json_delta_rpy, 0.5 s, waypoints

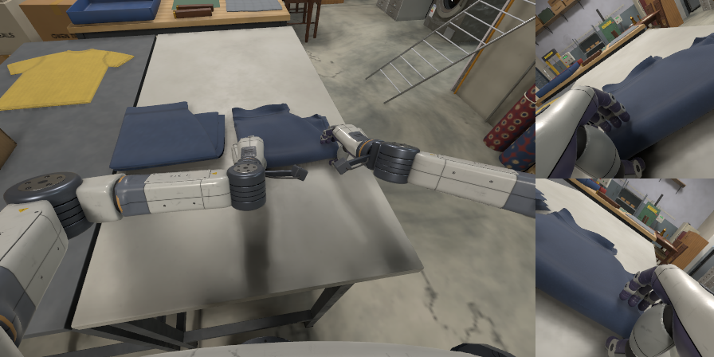R 600 -200 28, 38 20 -90, 89 20 42, 50, tips 15 15 124, 21 80 125, 4 80 126, -12 80 121, -28 83 110. L 571 -1 28, 43 -7 -90, -90 -7 -42, 50, tips 15 -15 124, 21 -80 125, 4 -80 126, -13 -80 122, -27 -82 109. Base. Head -3 52. Camera 124 -4 517, 62 -3 -78, -5 -100 0

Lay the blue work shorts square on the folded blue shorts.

{"right": {"position": {"x": 5.7, "y": 0.8, "z": -4.3}, "rotation": {"roll": 0.0, "pitch": -0.1, "yaw": 0.0}, "grip": 0.36, "thumb": {"thumb_x": 0.4, "thumb_y": 7.3, "thumb_z": 0.0}, "index": {"index_x": 0.0, "index_y": -8.8, "index_z": 0.0}, "middle": {"middle_x": 0.0, "middle_y": -8.7, "middle_z": -0.2}, "ring": {"ring_x": 0.0, "ring_y": -9.8, "ring_z": 0.0}, "little": {"little_x": 0.0, "little_y": -5.4, "little_z": 0.0}}, "left": {"position": {"x": 6.3, "y": 1.7, "z": -4.1}, "rotation": {"roll": 0.0, "pitch": 0.0, "yaw": 0.5}, "grip": 0.35, "thumb": {"thumb_x": -0.6, "thumb_y": -7.8, "thumb_z": 0.0}, "index": {"index_x": 0.0, "index_y": 9.8, "index_z": 0.0}, "middle": {"middle_x": 0.0, "middle_y": 9.8, "middle_z": 0.0}, "ring": {"ring_x": 0.0, "ring_y": 9.8, "ring_z": 0.0}, "little": {"little_x": 0.0, "little_y": 8.8, "little_z": 0.0}}}
